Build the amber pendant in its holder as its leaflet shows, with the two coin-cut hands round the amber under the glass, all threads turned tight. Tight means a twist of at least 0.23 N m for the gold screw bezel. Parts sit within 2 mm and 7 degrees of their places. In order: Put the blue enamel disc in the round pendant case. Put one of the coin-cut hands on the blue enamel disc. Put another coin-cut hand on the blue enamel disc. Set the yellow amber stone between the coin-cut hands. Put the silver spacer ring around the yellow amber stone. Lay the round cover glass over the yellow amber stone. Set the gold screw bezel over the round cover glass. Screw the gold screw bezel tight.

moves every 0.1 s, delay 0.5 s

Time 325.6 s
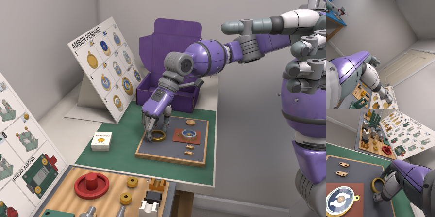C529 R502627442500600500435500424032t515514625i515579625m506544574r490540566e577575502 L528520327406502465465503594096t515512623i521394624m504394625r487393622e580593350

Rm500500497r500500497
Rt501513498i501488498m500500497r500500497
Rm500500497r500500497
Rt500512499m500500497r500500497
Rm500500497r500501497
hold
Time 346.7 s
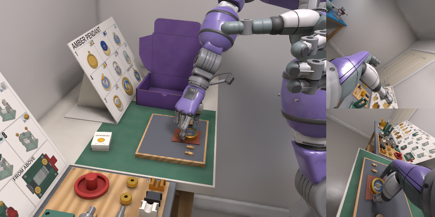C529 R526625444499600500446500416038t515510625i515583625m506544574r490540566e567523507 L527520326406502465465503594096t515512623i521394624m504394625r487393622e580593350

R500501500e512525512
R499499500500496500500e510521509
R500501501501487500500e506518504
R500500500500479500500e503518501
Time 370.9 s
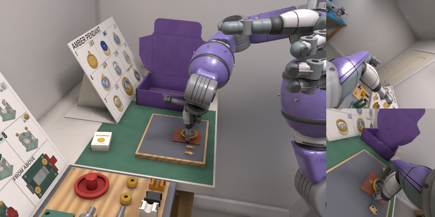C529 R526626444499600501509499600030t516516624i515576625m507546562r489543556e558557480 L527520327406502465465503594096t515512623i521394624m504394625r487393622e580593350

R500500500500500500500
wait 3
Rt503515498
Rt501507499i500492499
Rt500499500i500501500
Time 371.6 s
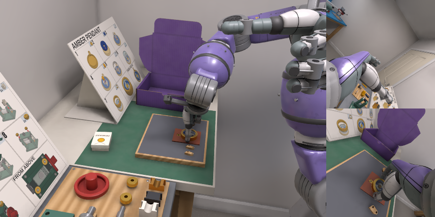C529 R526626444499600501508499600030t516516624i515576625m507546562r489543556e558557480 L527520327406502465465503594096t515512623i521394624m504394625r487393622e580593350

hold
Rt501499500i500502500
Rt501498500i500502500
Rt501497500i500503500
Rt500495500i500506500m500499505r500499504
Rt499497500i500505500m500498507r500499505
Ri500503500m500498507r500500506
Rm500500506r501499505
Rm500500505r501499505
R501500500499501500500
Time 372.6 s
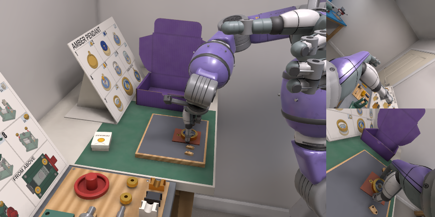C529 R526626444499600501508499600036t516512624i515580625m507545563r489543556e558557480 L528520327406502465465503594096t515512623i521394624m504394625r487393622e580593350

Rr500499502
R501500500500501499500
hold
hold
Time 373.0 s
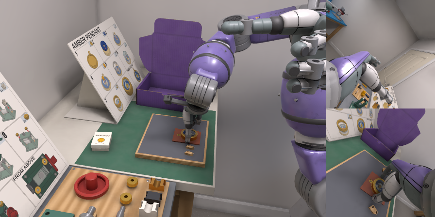C529 R526626444499600501509499600040t515509624i515584625m507544571r490541563e558557480 L528520327406502465465503594096t515512623i521394624m504394625r487393622e580593350

Ri501499500
R500499500500499500500t500501500
R500498500500498500500i500499500
R499499500500498500500
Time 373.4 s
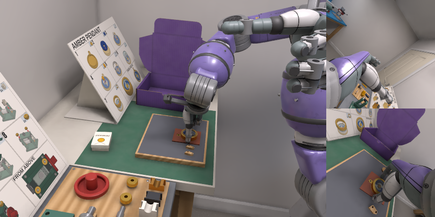C529 R526626444500600500510500600040t515509624i515584625m506543574r490540566e558557480 L528520327406502465465503594096t515512623i521394624m504394625r487393622e580593350

R499500500500496500500
R500500500500487500500
R500499500500477501500
R500500500500465500500
R499500500500456500500e503483522
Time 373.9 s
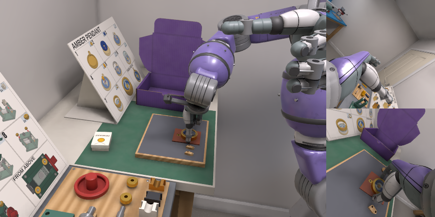C529 R526626444500600500508500600039t515510624i515583625m506543574r490540566e558557480 L528520327406502465465503594096t515512623i521394624m504394625r487393622e580593350

R500500500500459500500
R500500500500470500500
R500500500500484500500
R500500500500495500500
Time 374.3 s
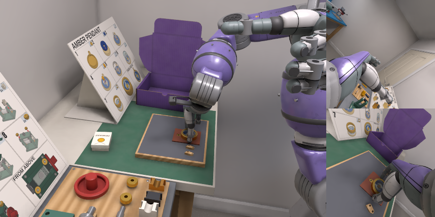C529 R526626444500600500491500600038t515510624i515583625m506543574r490540566e558556482 L527520327406502465465503594096t515512623i521394624m504394625r487393622e580593350

hold
hold
hold
R502500500
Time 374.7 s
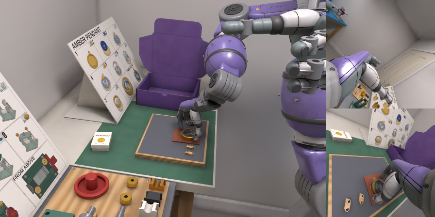C529 R526626444500600500440499580038t515510624i515583625m506543574r490540566e559550491 L528520327406502465465503594096t515512623i521394624m504394625r487393622e580593350

R503500501
hold
hold
hold
Rt500504500i500495500
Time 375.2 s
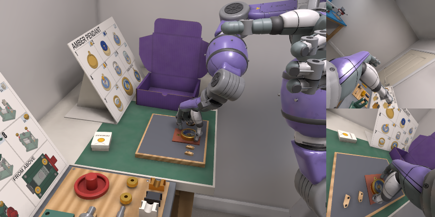C529 R526626444500600500437499577038t515510624i515583625m506543574r490540566e560550491 L528520327406502465465503594096t515512623i521394624m504394625r487393622e580593350

hold
Rt500504500i500495500
R500500500499501499500t500504500i500495500
R500500500499502499500t500499500i500495500
R500500500500503500500t500502500i500497500
R500500499500507500500t500510499i501491499m500500498r500500498
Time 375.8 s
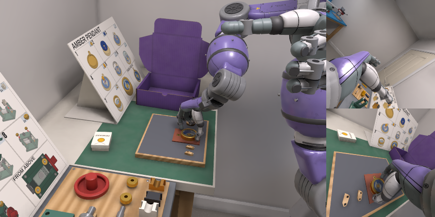C529 R526626444500600500437499577037t515511624i515582625m506543574r490540566e560550492 L527520327406502465465503594096t515512623i521394624m504394625r487393622e580593350

R500500499500512500500t501518498i502486498m500500497r500500497
R500501500500515500500t502518497i502484497m500500497r500500497e497503490
R500501500500514500500t503519497i501482496m500500497r500500497
R500501500500509500500t505519497m500500497r500500497
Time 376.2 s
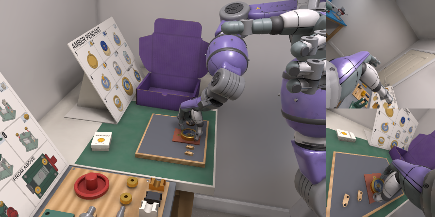C529 R526626444501600500438501578032t515513624i515577625m506543574r490540566e560550492 L528520327406502465465503594096t515512623i521394624m504394625r487393622e580593350

R501501500t507519497m500500497r500500497
Rt509519497m500500497r500500497
hold
Rt507514499i500487498m500500498
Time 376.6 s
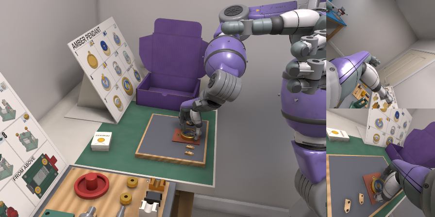C529 R526626444500600500450500587030t512515624i516576626m507544571r490540563e559552489 L528520327406502465465503594096t515512623i521394624m504394625r487393622e580593350

Rt502505500i500495500m500500501r500500501
Rt499499500i500501500
Rt499499500i500501500
Rt500498500i500501500
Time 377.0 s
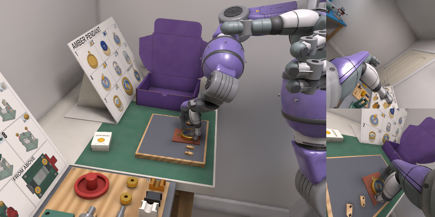C529 R526626444500600500457500590029t511516624i516576625m507544567r490540559e559552488 L527520327406502465465503594096t515512623i521394624m504394625r487393622e580593350

Rt500498500i500502500
Rt501495500i500506500m500500501r500500501
Rt503496500m500500504r500500504
Ri499504500m500500505r500500505
Rt503500500m500500504r500500504
Rt502500500m500500503r500500503
hold
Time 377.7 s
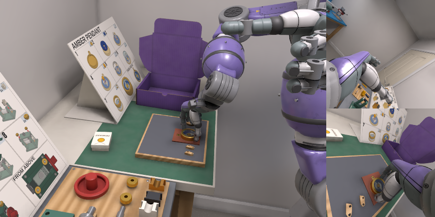C529 R527626444500600500457500590033t510513624i516579626m507544568r490540560e559552488 L527520327406502465465503594096t515512623i521394624m504394625r487393622e580593350

R500499500
hold
hold
hold
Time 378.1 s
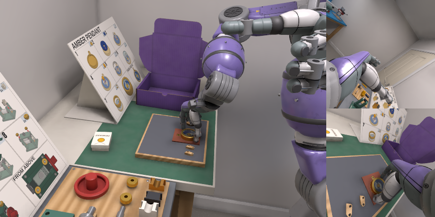C529 R526626444500600500457500590039t513509624i515584626m507543572r490540564e559552488 L528520327406502465465503594096t515512623i521394624m504394625r487393622e580593350

R500498500t500494500i500506500
R500495500t500491500i500509500
R499491500
R498487500501499500500
R493483501505493503500
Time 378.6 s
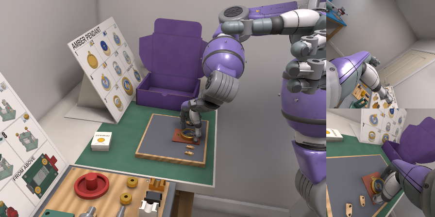C529 R526626444500600500457500590040t515509624i515584626m507543574r490540566e559552488 L528520327406502465465503594096t515512623i521394624m504394625r487393622e580593350

R486479501510486505500
R478473501514479509500
R473467502516474512500e494471497
R472465504516472514500e497468503
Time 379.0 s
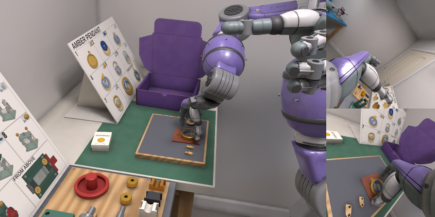C529 R526623444500600500457500590052t514501624i515593626m507543574r490540566e559551488 L528520327406502465465503594096t515512623i521394624m504394625r487393622e580593350

R473465504514472516500e501470508
R473464505513472518500e506472514
R473465506511472519500e510474519
R472466506508472519500e515483528
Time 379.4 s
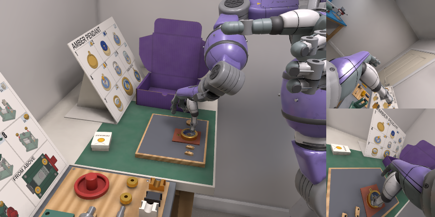C529 R519613445488598514438482577053t515500624i515593626m507543574r490540566e557545487 L527520326406502465465503594096t515512623i521394624m504394625r487393622e580593350

R472467507506472520500e521498539
R472467508504472521500e528512546
R474468508502474521500e531518545
R477472508501477519500e529517536
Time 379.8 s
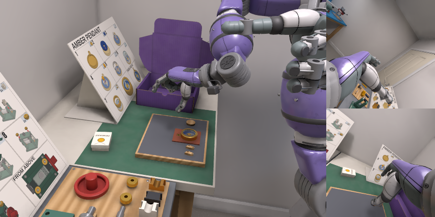C529 R506598447458588522422453541053t515500624i515593626m507543574r490540566e557532490 L528520327406502465465503594096t515512623i521394624m504394625r487393622e580593350

R483480507500483514500e520511522
R490488504499490508500
R496497501499496503500
hold
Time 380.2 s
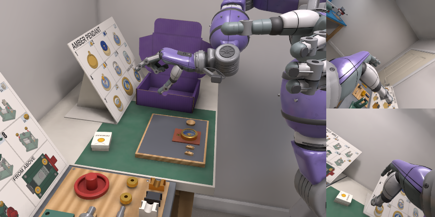C529 R493583449429570506430429506053t515500624i515593626m507543574r490540566e565530505 L527520327406502465465503594096t515512623i521394624m504394625r487393622e580593350

hold
hold
hold
hold
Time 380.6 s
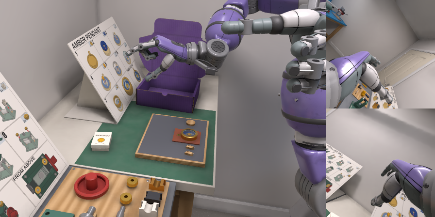C529 R487575450419558490443418492053t515500624i515593626m507543574r490540566e573534515 L528520327406502465465503594096t515512623i521394624m504394625r487393622e580593350

hold
hold
hold
hold
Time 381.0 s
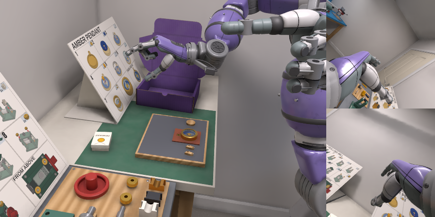C529 R487575450419557490443418493053t515500624i515593626m507543574r490540566e573534515 L528520327406502465465503594096t515512623i521394624m504394625r487393622e580593350

hold
hold
hold
hold
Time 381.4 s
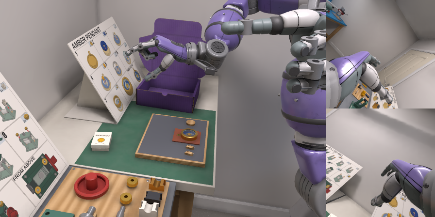C529 R487575450419557490443418493053t515500624i515593626m507543574r490540566e573534515 L528520327406502465465503594096t515512623i521394624m504394625r487393622e580593350

done
